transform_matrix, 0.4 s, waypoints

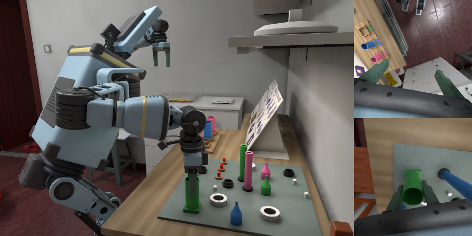R 82 -617 82, 0 0 -100, 59 81 0, 41. L 484 120 403, 0 0 -100, 0 100 0, 110. Base. Camera -384 -1179 476, 58 78 -24, 80 -60 -3
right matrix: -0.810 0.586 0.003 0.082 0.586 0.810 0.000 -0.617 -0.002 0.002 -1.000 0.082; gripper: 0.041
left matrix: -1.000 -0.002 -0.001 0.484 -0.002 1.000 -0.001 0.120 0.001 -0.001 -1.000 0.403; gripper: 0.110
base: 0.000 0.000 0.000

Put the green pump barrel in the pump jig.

right matrix: -0.811 0.586 0.004 0.093 0.586 0.811 0.002 -0.615 -0.002 0.004 -1.000 0.103; gripper: 0.001
left matrix: -1.000 -0.003 -0.001 0.484 -0.003 1.000 -0.001 0.120 0.001 -0.001 -1.000 0.403
